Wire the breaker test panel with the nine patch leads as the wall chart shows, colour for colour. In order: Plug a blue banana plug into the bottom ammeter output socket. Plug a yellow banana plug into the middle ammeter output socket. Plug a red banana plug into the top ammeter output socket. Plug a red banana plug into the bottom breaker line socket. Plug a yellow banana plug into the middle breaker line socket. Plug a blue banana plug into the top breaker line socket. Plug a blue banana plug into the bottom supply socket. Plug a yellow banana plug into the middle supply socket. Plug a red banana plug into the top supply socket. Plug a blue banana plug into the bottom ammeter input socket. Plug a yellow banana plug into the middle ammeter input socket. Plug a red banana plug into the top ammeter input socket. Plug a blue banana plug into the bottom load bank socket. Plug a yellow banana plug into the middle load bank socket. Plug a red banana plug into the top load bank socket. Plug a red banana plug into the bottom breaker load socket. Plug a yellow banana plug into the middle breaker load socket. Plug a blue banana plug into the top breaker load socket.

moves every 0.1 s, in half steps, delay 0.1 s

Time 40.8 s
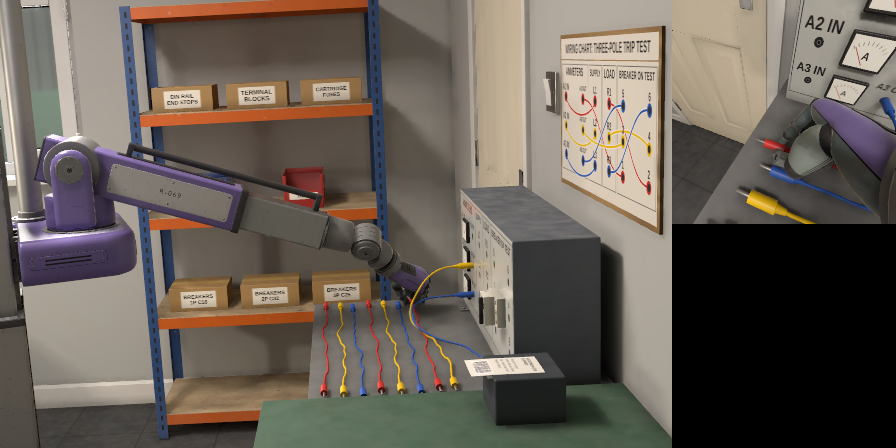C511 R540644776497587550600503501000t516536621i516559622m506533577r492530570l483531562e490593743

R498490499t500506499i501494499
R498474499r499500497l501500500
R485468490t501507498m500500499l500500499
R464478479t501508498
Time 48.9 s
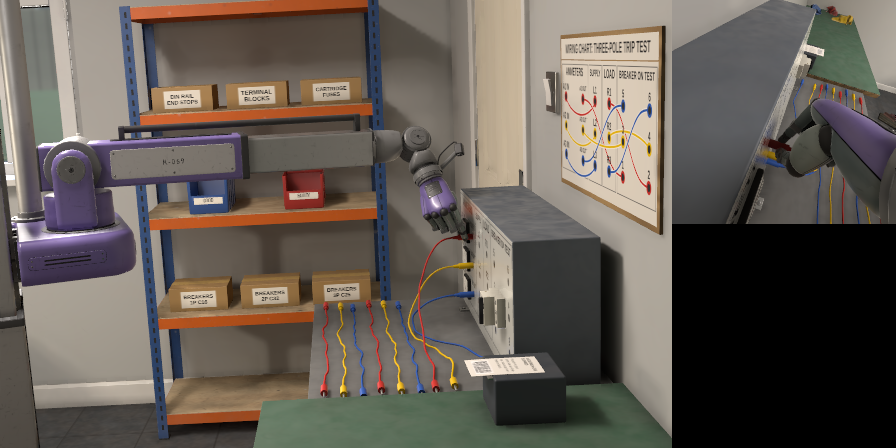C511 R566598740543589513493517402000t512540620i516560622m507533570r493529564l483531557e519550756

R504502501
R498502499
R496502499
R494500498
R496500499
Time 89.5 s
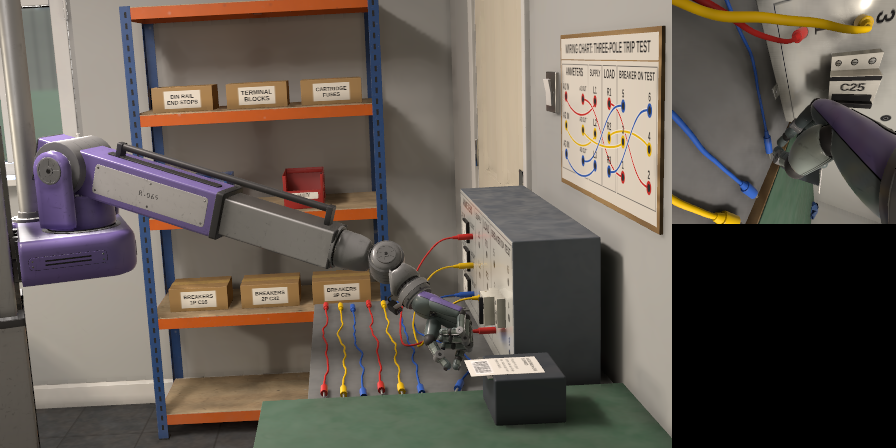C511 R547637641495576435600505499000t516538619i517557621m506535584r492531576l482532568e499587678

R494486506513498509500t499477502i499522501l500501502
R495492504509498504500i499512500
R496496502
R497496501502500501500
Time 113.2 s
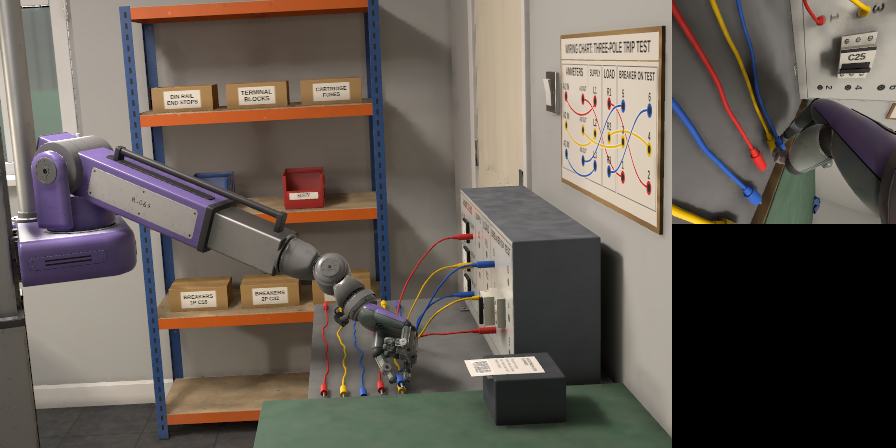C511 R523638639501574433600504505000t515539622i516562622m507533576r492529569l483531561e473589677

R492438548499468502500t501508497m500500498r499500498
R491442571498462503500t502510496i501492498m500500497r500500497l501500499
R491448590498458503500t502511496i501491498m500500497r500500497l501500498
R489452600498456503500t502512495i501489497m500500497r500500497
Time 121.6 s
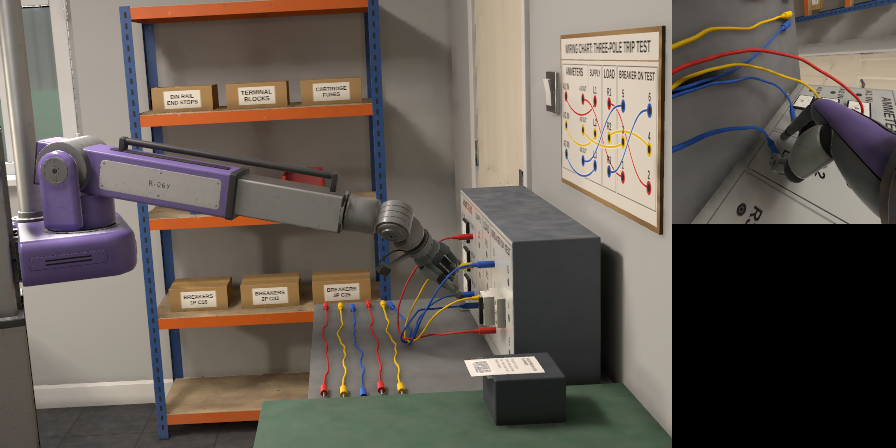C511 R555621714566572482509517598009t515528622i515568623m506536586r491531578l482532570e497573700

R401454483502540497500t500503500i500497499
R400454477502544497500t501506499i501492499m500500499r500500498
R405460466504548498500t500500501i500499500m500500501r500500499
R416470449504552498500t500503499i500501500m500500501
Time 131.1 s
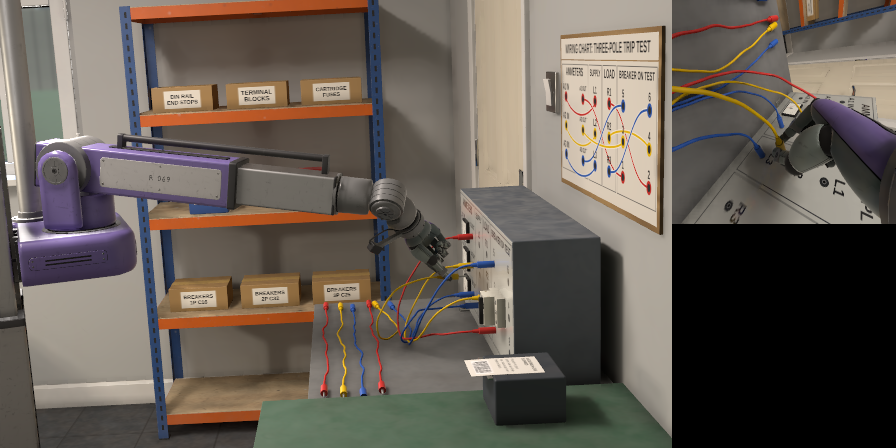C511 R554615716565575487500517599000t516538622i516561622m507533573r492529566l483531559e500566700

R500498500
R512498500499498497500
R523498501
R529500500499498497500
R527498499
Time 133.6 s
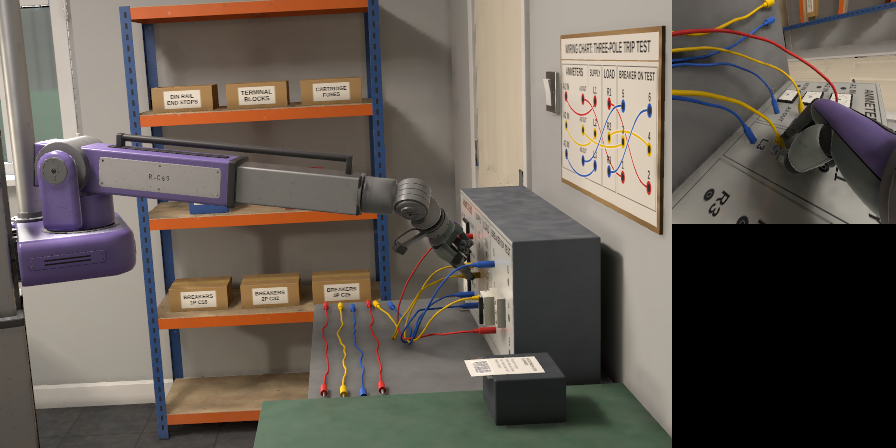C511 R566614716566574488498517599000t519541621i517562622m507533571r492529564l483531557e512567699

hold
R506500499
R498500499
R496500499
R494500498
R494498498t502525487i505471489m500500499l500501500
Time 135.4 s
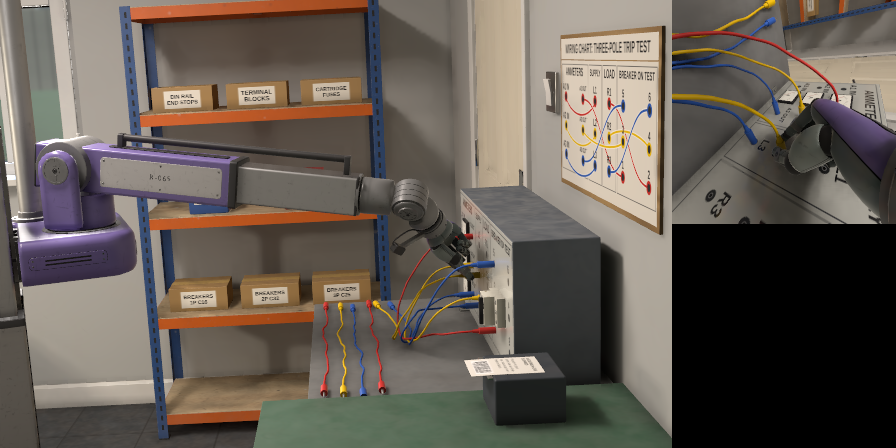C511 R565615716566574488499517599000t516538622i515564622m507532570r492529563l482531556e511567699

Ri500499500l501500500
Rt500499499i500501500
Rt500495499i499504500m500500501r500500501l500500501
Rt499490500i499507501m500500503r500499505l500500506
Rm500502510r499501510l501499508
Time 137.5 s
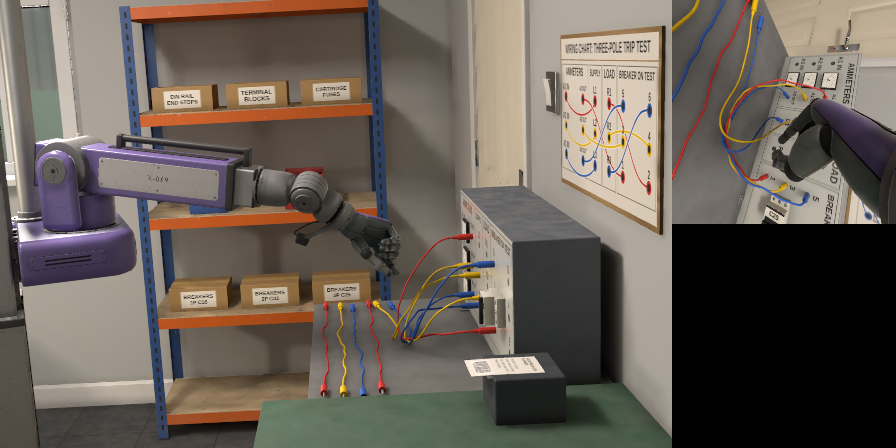C511 R523608699550572452559511580000t515536619i516559621m506536585r492531577l482532569e461561705

R477534401501548498500t503519491i504480492m500498496r500499496l502499496
R485538396501546498500t499490505i498511503m500501503r499501503l500500504
R490540395501544498500t499487504i498514503r499501503l500500504
R491540398502544497500r500501503l499501505
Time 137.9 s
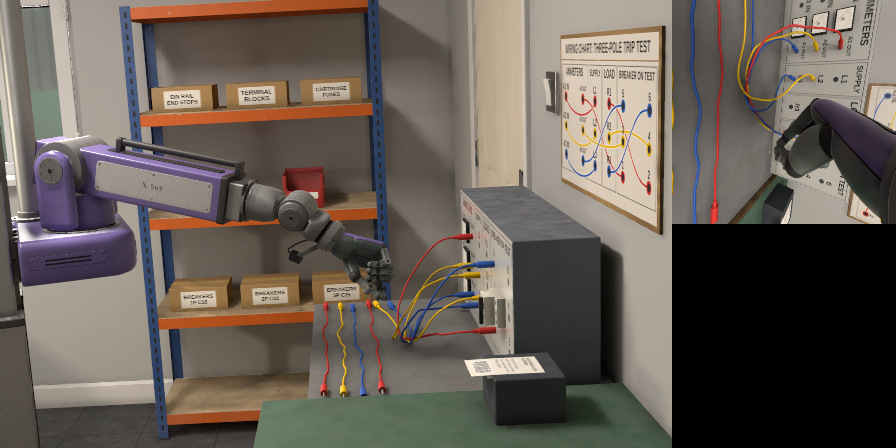C511 R517616675531573439584508553000t515536621i516560622m506535584r491531577l482531568e456569696

R492542399502544497500m500501503r500500501l500501502
R495546406499542497500i500501500m500501502
R499550411499540497500t500500501
R502554417501540498500
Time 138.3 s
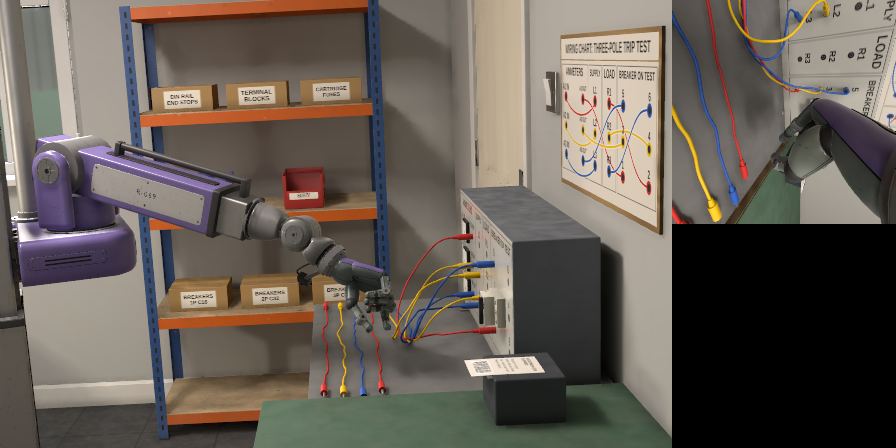C511 R515625655514574434596505526006t515530622i516565623m506536587r491531578l482532570e460578687

R502556425501538498500
R503550437500532500500
R504536457500522500500
R503522473500514500500
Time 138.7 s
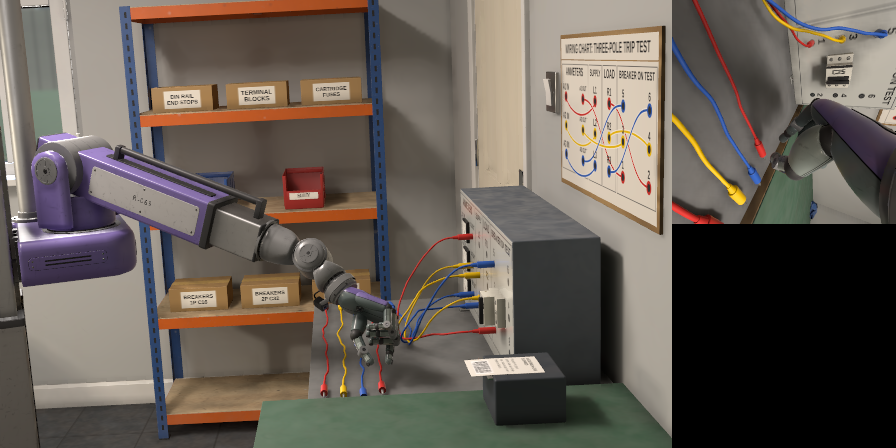C511 R515635643500574433600504504005t515530622i516565622m506537587r491531578l482532570e466586681

R502510487
R499504494
hold
hold
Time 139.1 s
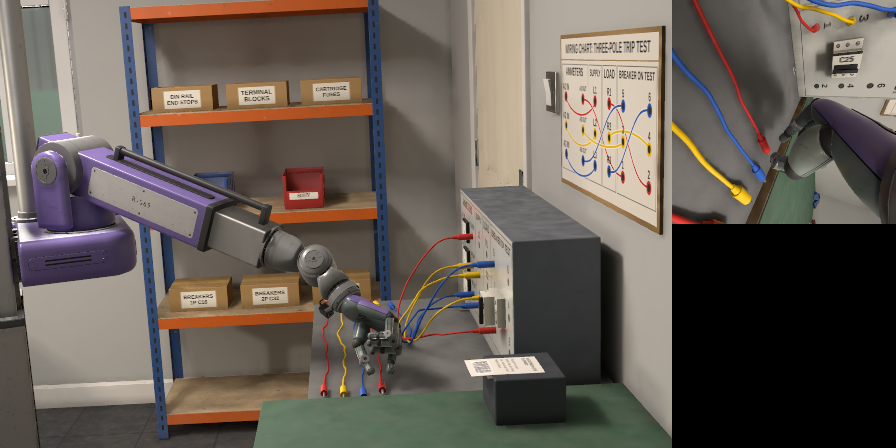C511 R515637641498574433600504502005t515530622i516565622m506537587r491531578l482532570e467588680

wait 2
R501514503498500499500
R501530506t500502500i499502501
R499534504i500499500
R500526500
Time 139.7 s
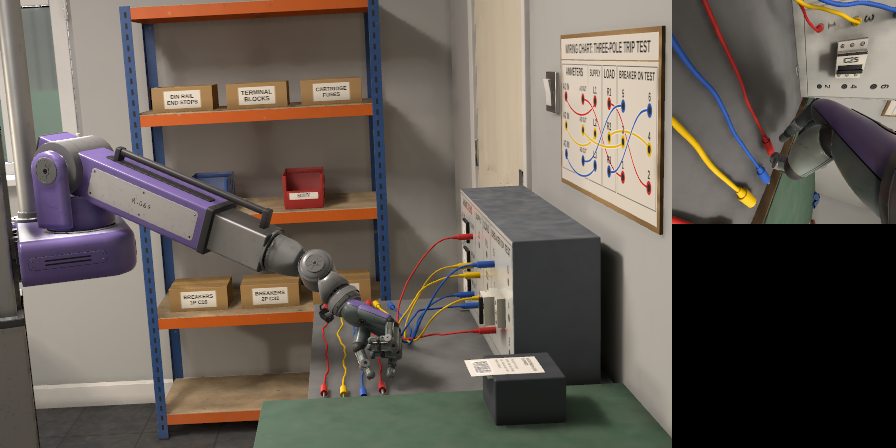C511 R515641642498574433600503501005t515531622i515566623m506537587r491531578l482532570e467592681

R500516500t500503499i500499500
Rt501507498i501495499m500499497r500499497l501500499
Rt500501500i500499500m500500499r500500499l500501501
Rt501504499i501495499m500499499r500500499l501500500
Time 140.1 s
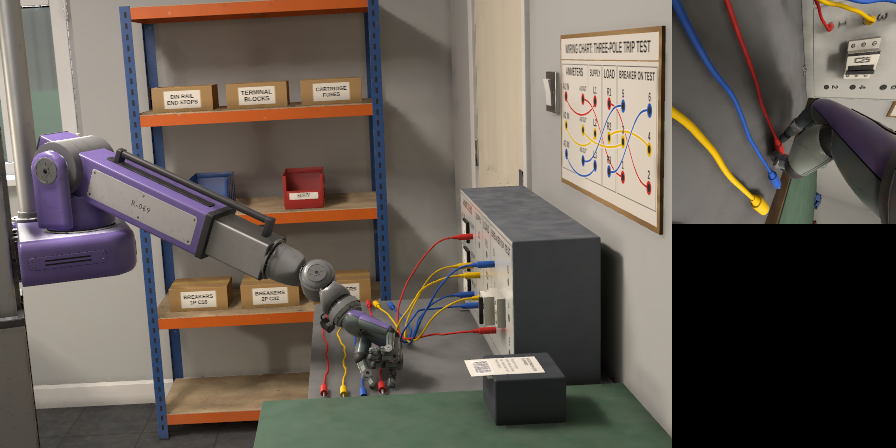C511 R516644642499574433600503502000t515536621i516562622m506536586r491531577l482532569e467594681

Rt500502499i500497499m500499497r500499496l501500497
Rm500498496
Ri500499500m500498496r500499496l501499497
Rm500499496r500499496l501500498
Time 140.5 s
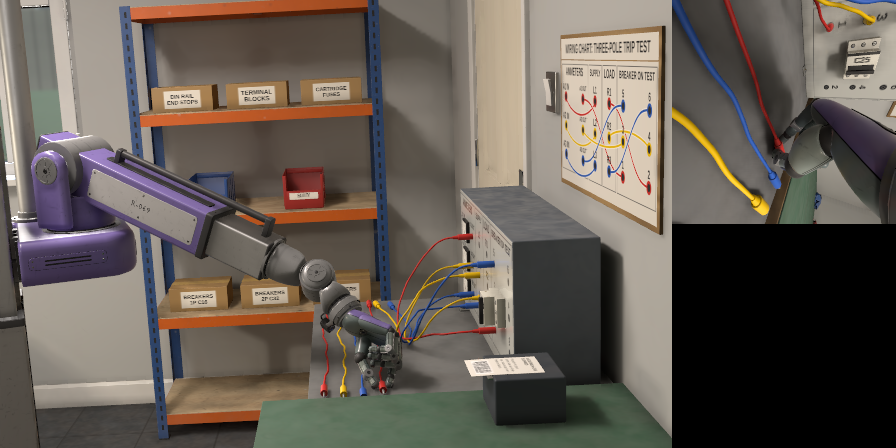C511 R516644642499574433600503502000t515536621i516561622m506535582r491530574l482532566e467594681

Rl501500498
Rt500502500i500497500r500500497
Rt501503500i501496499m500500499
R498490499
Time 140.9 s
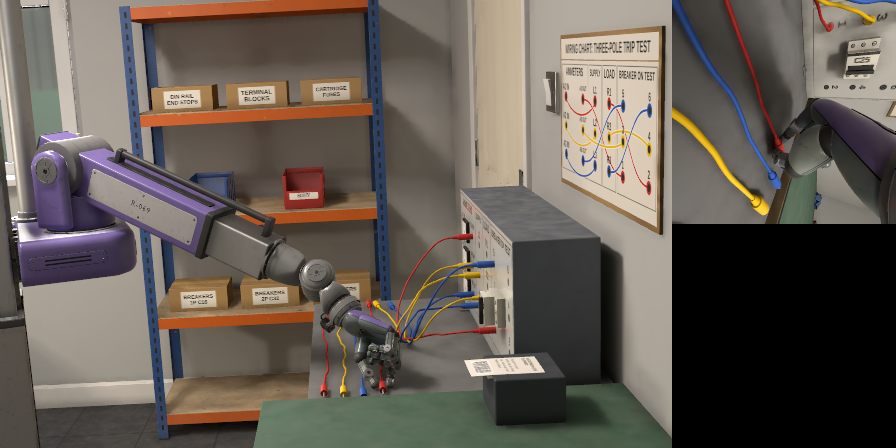C511 R516644642499574433600503502000t515536621i516561622m506534579r492530571l482531564e467594681

R498478499t501504499
R491472492t500504499
R479478477
R468486462500502500500
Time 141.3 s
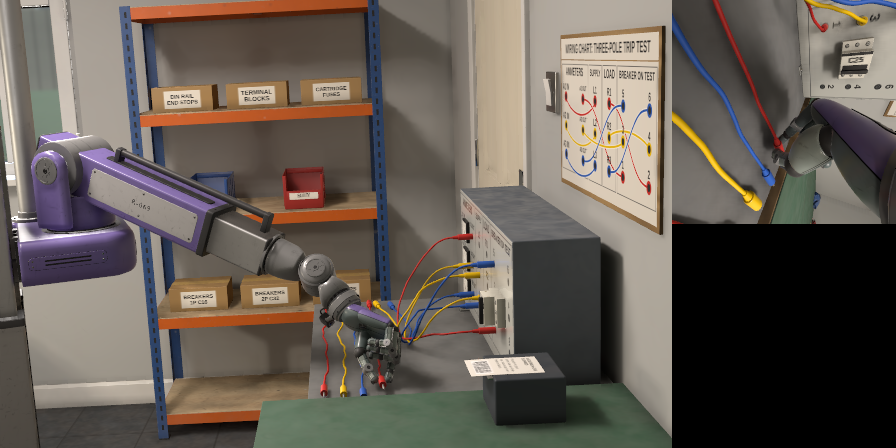C511 R514640640498574433600503501000t515536622i516561622m506534579r492530571l482531564e465590679

R462494456
R465500462500502500500
R476506475
R487506487
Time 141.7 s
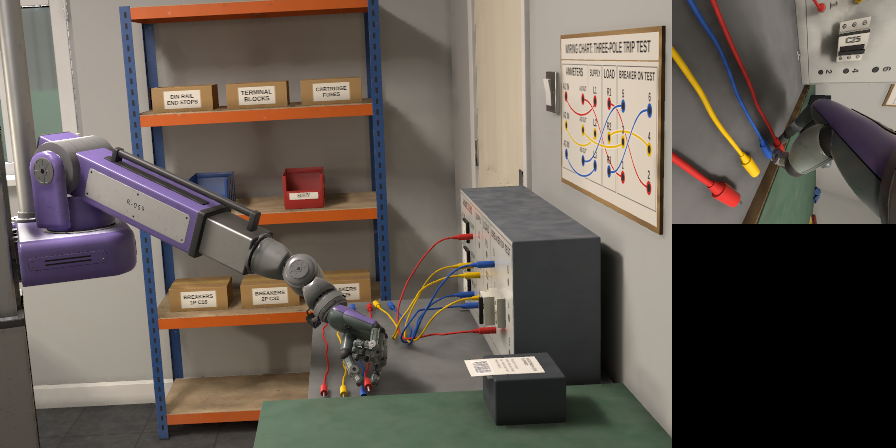C511 R507639632498574433600503500000t515537622i516561622m506534579r492530571l482531564e460590673

R494504494
hold
hold
hold
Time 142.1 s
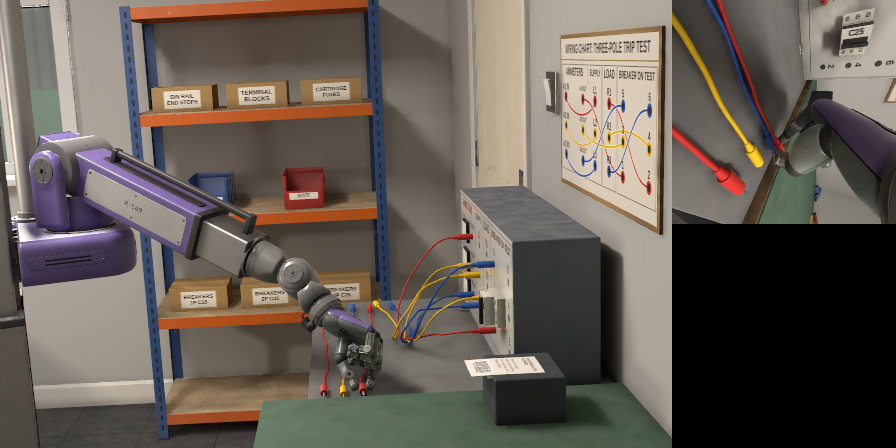C511 R506640631498574433600503500000t515537622i516561622m506534579r492530571l482531564e459590673

hold
hold
R500504500
R500508500
hold
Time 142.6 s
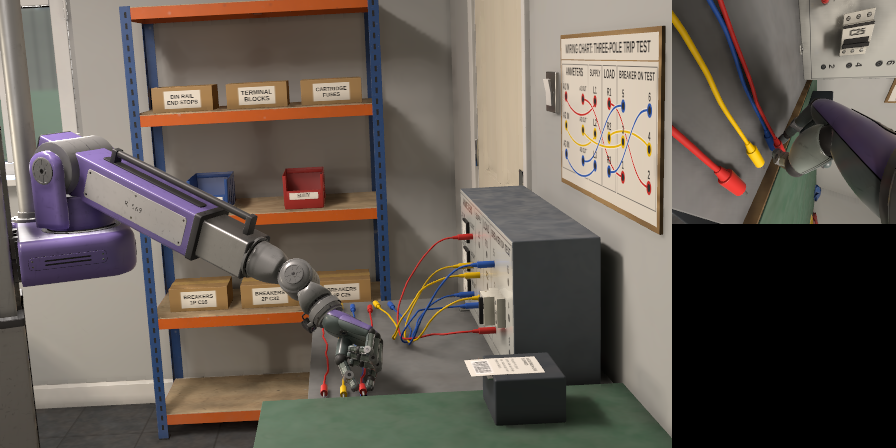C511 R507641631498574433600503500000t515537622i516561622m506534579r492530571l482531564e460591673

Rt501502499i500498500
Rm500500501r499500500l501500501
Ri500498500m500500502r500500501l501500502
Rt501501500
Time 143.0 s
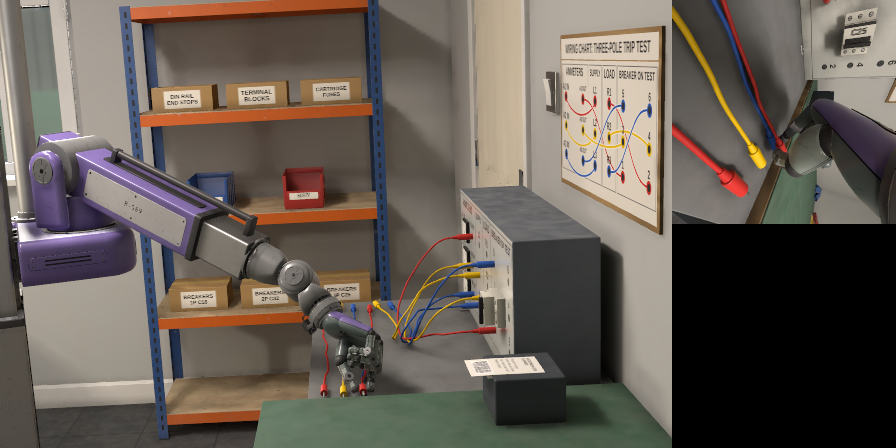C511 R507641631498574433600503500000t515536621i516561622m506534580r492530572l482531564e459591673

Rt502505499i501495499
Rt502506498i501494499m500500498r500500497l501500499
Rt502507498i501494499m500499496l501500498
Rt501507498r500499496l501500497
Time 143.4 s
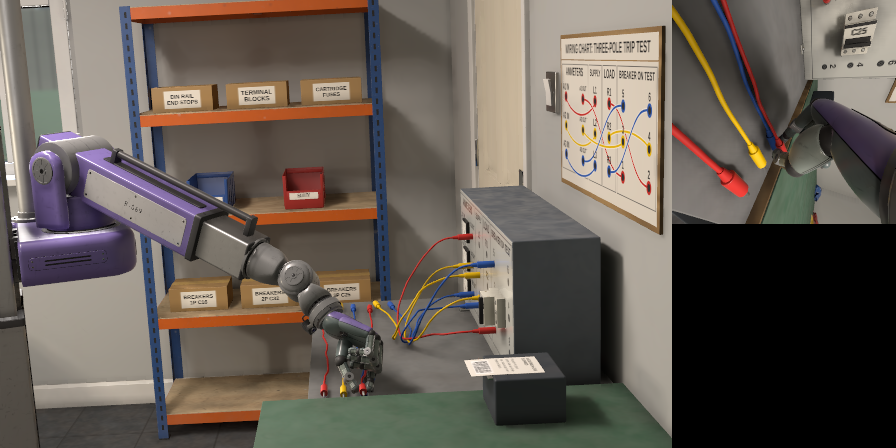C511 R507641631498574433600503500000t515537622i516560622m506534578r492530571l483531564e459591673

R499492504500496500500m500499497r500499496
R501476510500490500500i500494499m500500497l501500498
R501456520499484502500
R502442533499476502500
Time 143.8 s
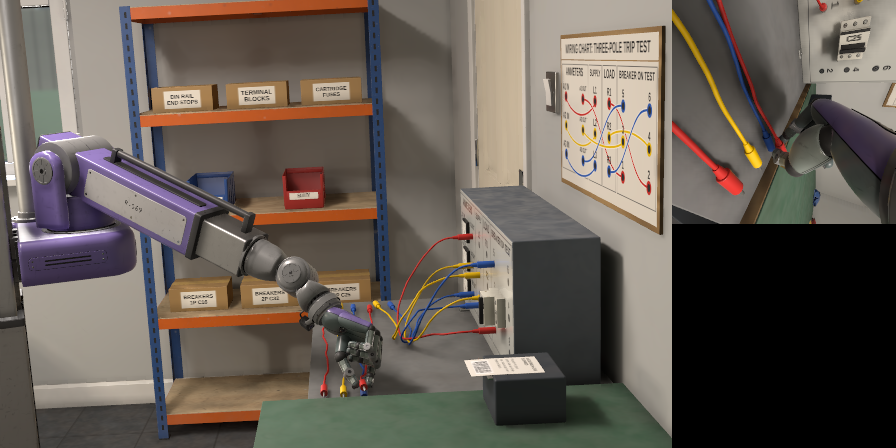C511 R507637633501574433600504506000t515537622i516560622m506533575r492529568l483531561e458588673

R505436554498468503500r500501498
R508440572498462503500t502509497i501493498m500500499l501500499
R510442586498460503500t502510496i501491498m501499498r500500497l501500498
R513444590499458502500t502512495i502489497m501499497r499500496
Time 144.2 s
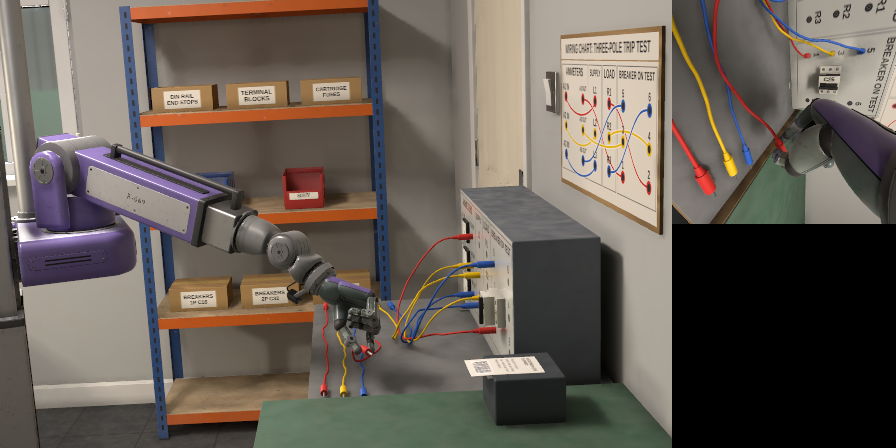C511 R509624647517573433595507531000t515537622i516560622m507533574r492529567l483531559e454577680

R513446593501458503500t502513495i502488497l501500498
R512444594499458504500t502513495i502486496m500500498
R516444592498458503500t502514495i502485496
R520446590499458502500t502514494m500500499
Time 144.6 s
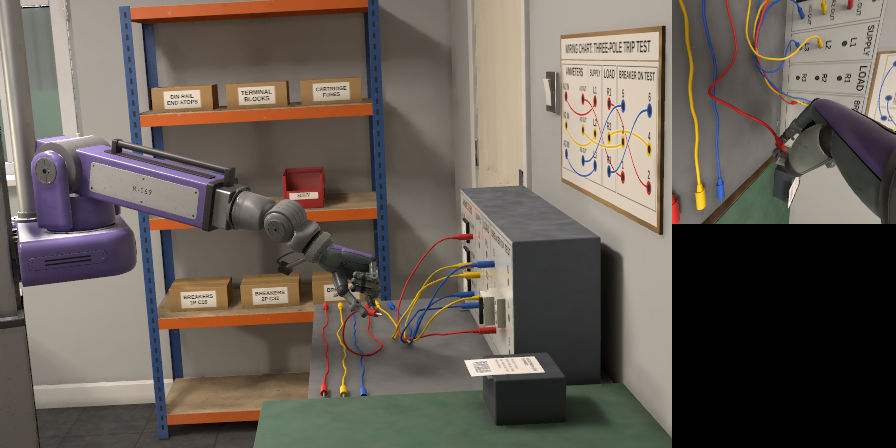C511 R512613666533572440582510557000t515537621i516560622m507532571r492529564l483531557e452567688

R524446588501460503500
R523446589499458504500t502515494i502487496
R519446591499458504500
R515448594499456504500
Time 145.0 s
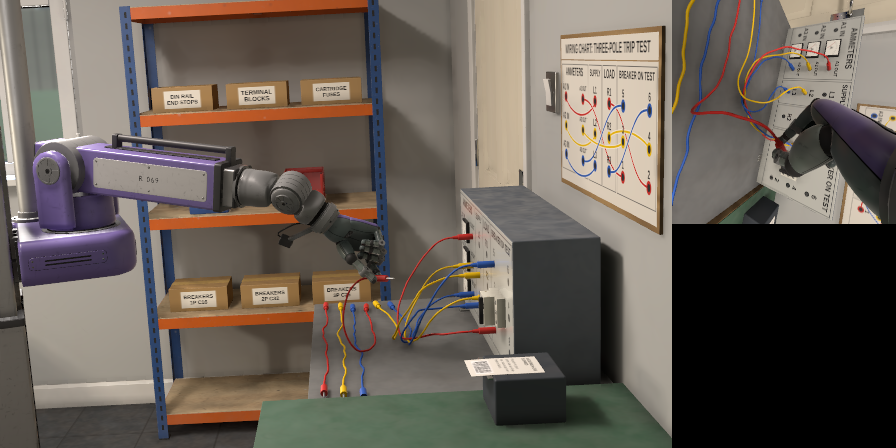C511 R517602685548573450562513578000t515537622i516560622m507532570r492529564l483531557e455557694

R518454593499456504500
R532460590499454504500
R551470582499454504500
R569482570499452504500
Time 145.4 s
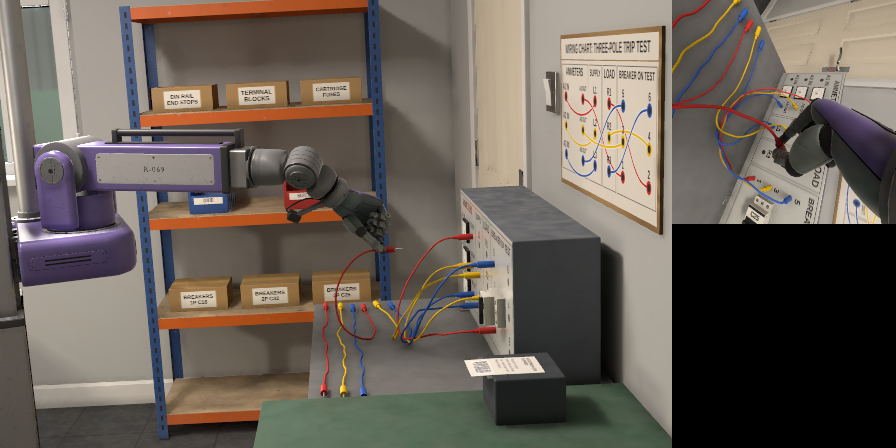C511 R524594704559574466534516593000t515537622i516560622m507532570r492529564l483531557e463549700

R582496557499456504500
R591508548501458503500
R591516536499466502500
R586520523499476502500
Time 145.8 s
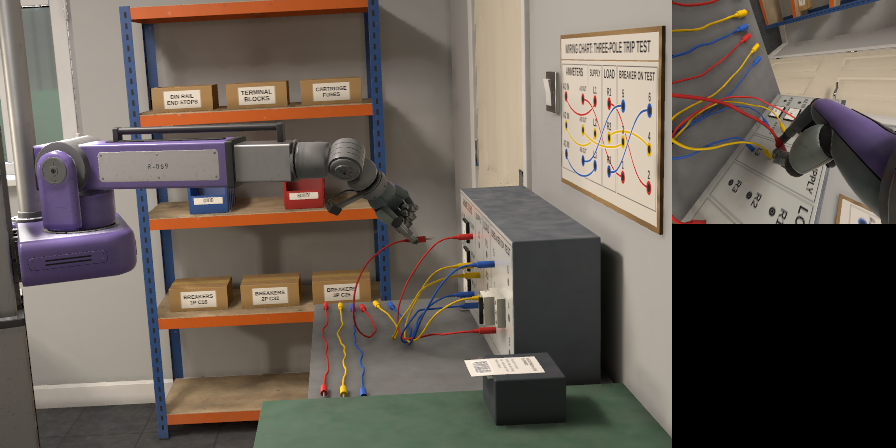C511 R542595715564575483505517598000t515537622i516560622m507532570r492529564l483531557e486550701

R569520515499486502500
R549516506
R526510500
R513504499t502511496i501491498m500500499r500500498
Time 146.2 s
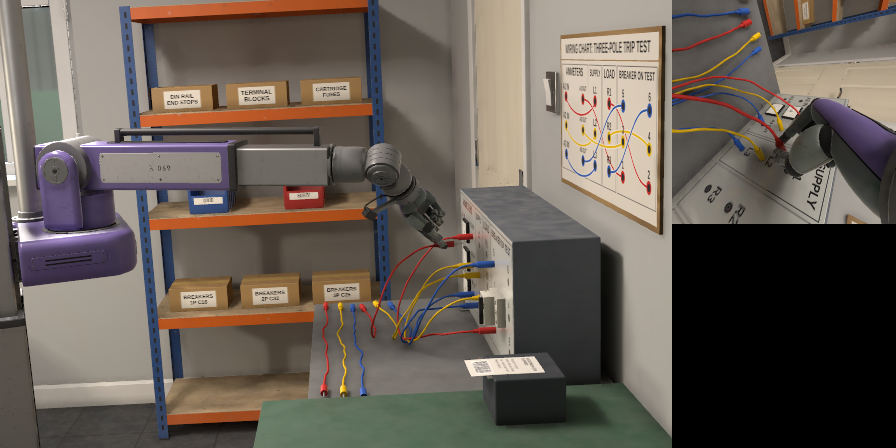C511 R553598717565575487499518598000t515537622i516560622m507532570r492529564l483531557e499552701

Rt502507498i501495499m499500500r500500499
Rm500500502l501500502
Rt501507498m500500503r499500500
Rr499500501l501500503
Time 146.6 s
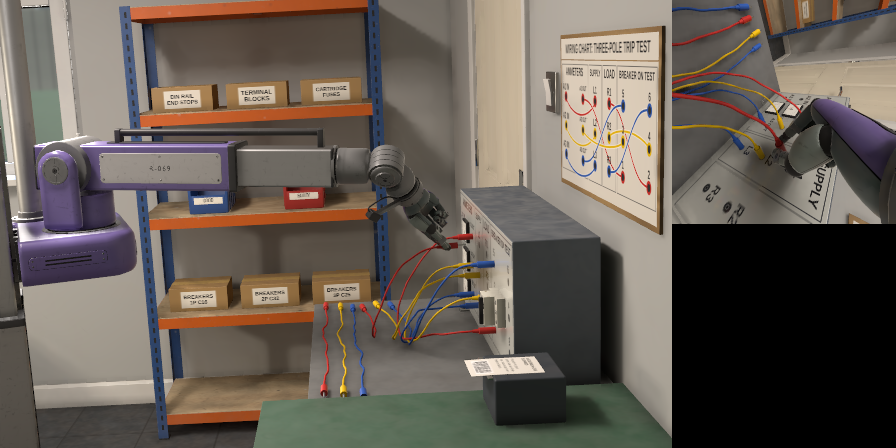C511 R554599717565575487499518598000t516537622i516560622m507532572r492529564l483530558e500553701

hold
R501498498
R513498499
R523498498502502501500
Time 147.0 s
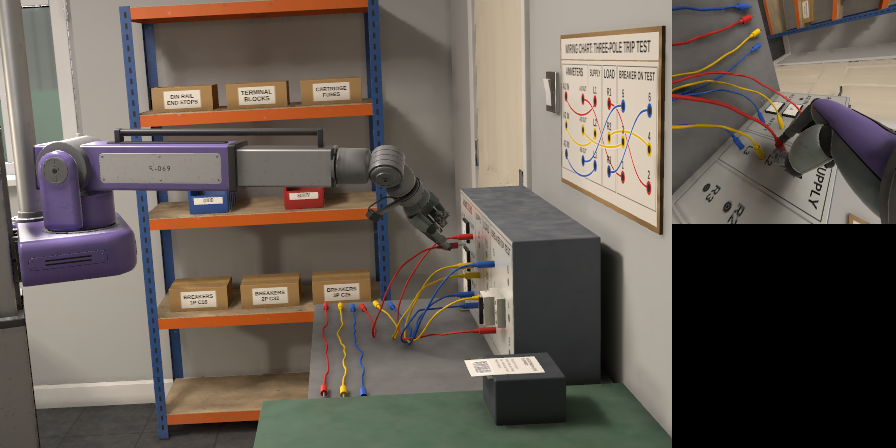C511 R555599717565575487499518598000t515537622i516560622m507532573r492529566l483530559e501553701

R527498499
R524498499500502500500
R519498500
R513498502
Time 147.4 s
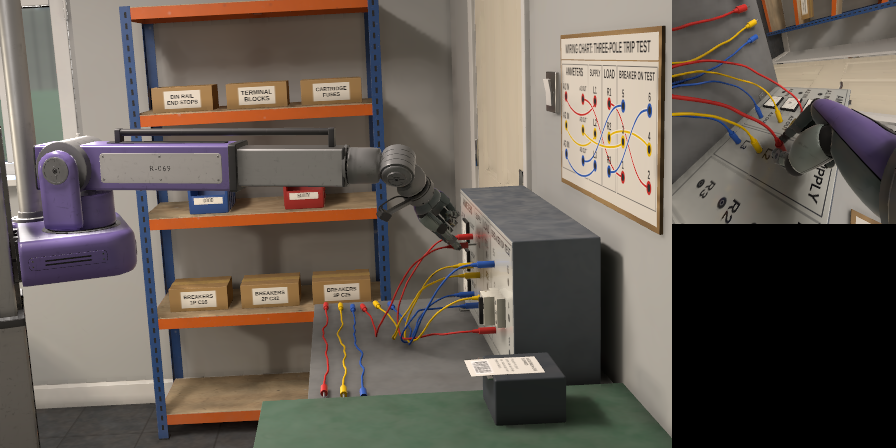C511 R560599717564576486500517598000t515537622i516560622m507532573r492529566l483530559e506553701

hold
hold
R498498499
hold
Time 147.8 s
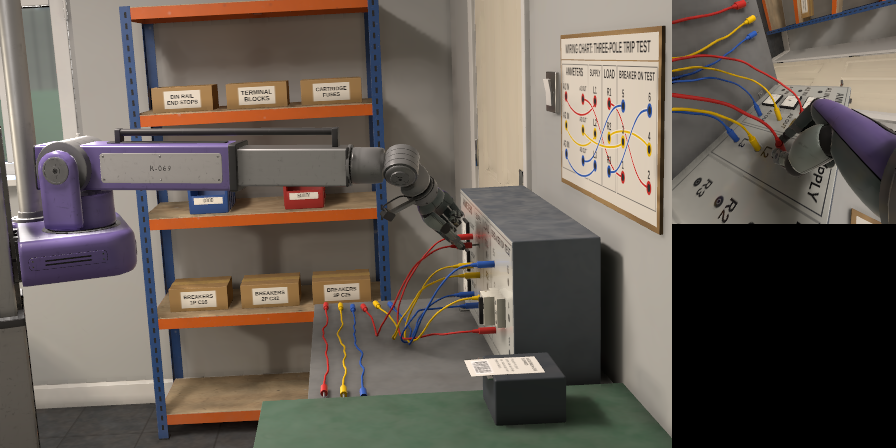C511 R561599717564575486500518598000t515537622i516560622m507532573r492529566l483530559e507553701

hold
hold
R504498498
R509496497t501512495i501490497m500500501
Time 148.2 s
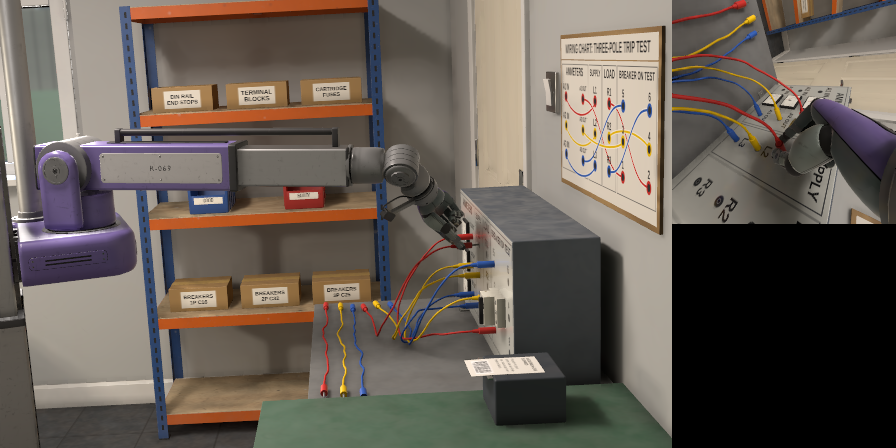C511 R561599717564575486500518598000t515537622i516560622m507532573r492529566l483530559e507553701

R511496498t502515494i502487497m500500499r500500498l501501500
R511498498t501516493i502485496r500500497l501501499
R513500499t502518492i503482494m500500498
R516500498t501521490i503479493m500500498
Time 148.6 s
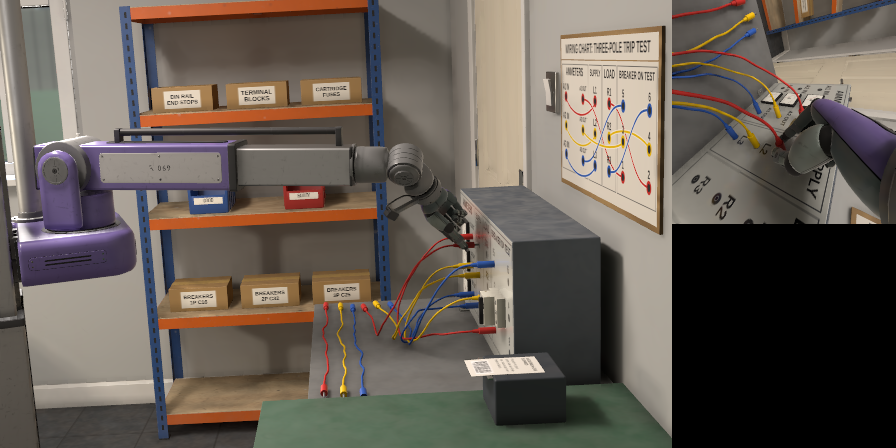C511 R563598716564576486500518598000t516538621i517560622m507532572r492529565l483531558e509552700

R516500498t502524488i504476491
R517500497t502526486i504473489l501500500
R519500496t503528484i506470487
R518500498t502527485
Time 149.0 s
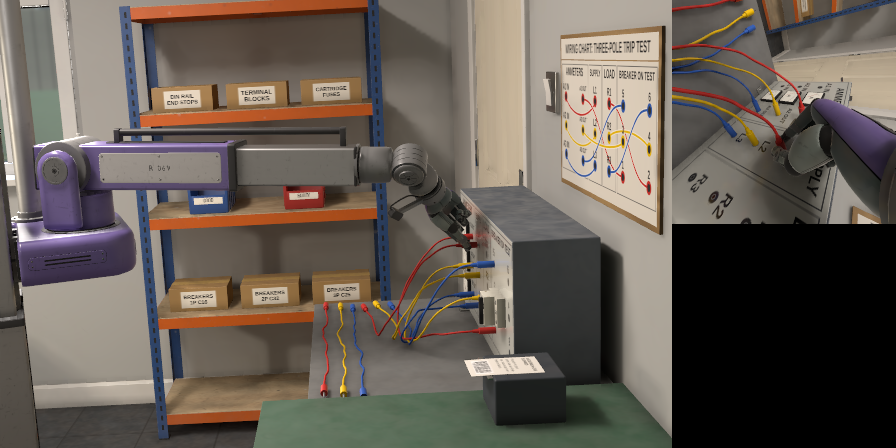C511 R566599716564576487500517598000t518540620i516561622m507532570r492529564l483531557e512553700

R516500498t500526486
hold
hold
hold
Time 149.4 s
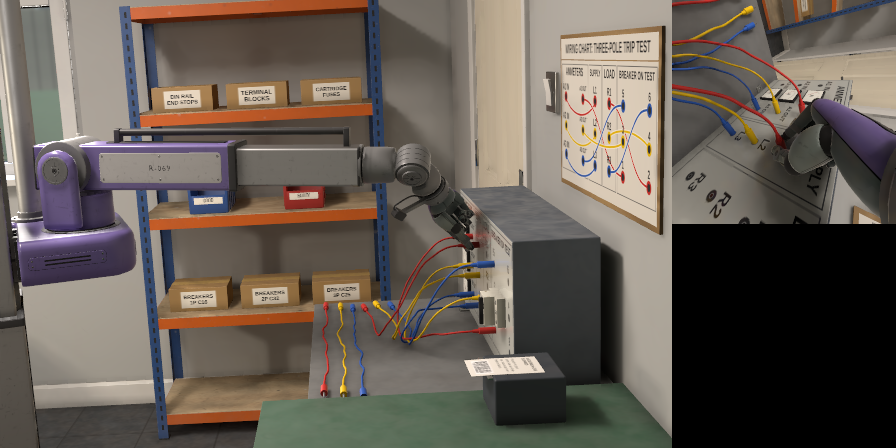C511 R566599716564576487500517598000t518540620i516561622m507532570r492529564l483531557e513553700

R504498498
R498496499
R496496499
R493496500
hold
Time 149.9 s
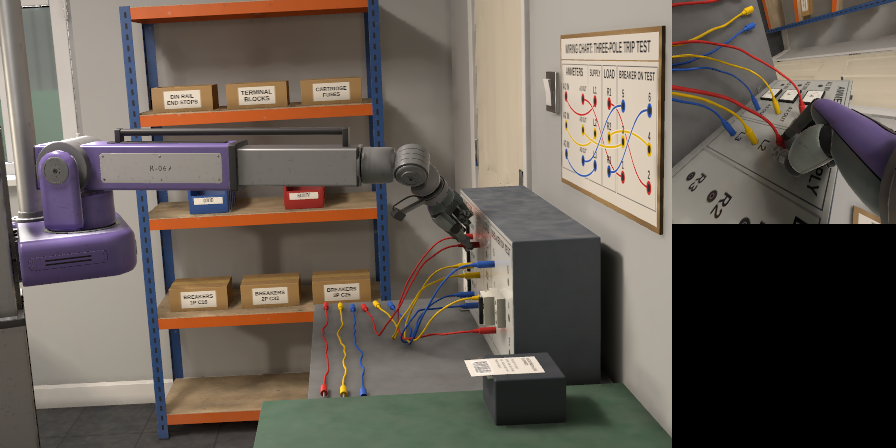C511 R566599716564576486500518598000t517540621i516561622m507532570r492529564l483531557e512553700

Rt501526486i506468486m500500499
hold
R497496501
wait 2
Rt500514494i503483495
Rt500501500i500501500r500499500l500499500
Rt500499500r500500501l499500500
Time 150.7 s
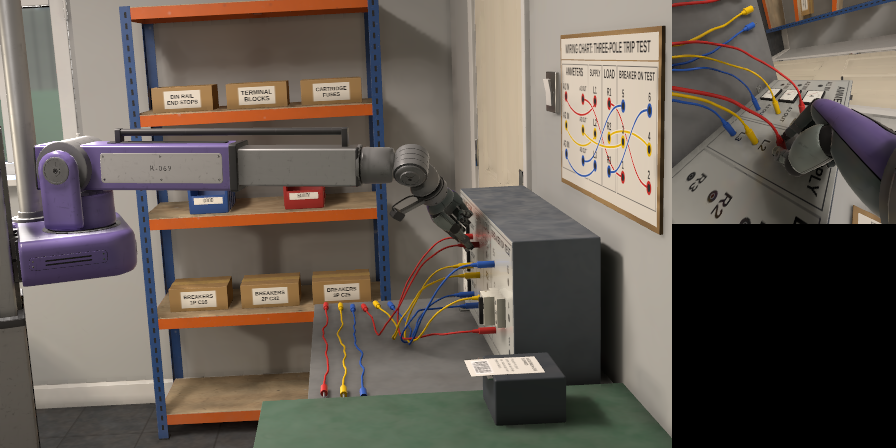C511 R566599716564575486501518598000t516539621i517561622m507532570r492529564l483531557e511553700

Rr500501500l500501500
Rt500500499i500499500r500501500l501501500
Rt500500499i499500500l501500500
Rt500496500i499504501m500500501l500500501
Rt499490501i499507501m500500503r499500503l500499505
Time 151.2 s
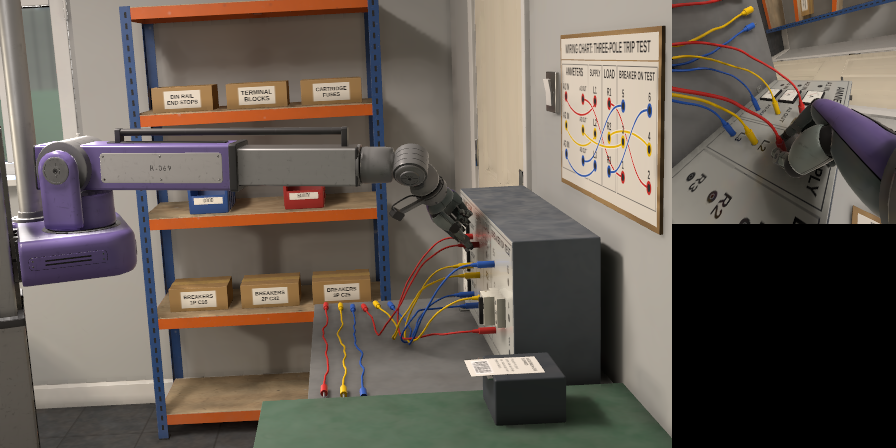C511 R566599717564575486500518598000t516537621i516563622m507532570r492529565l483531557e511552700

R498498499m499502511r499499507l500500505
Ri500501500m500501507r499501510l500501507
Rt499498500m499503510l500501504
Rm500502507r500502506l500501508
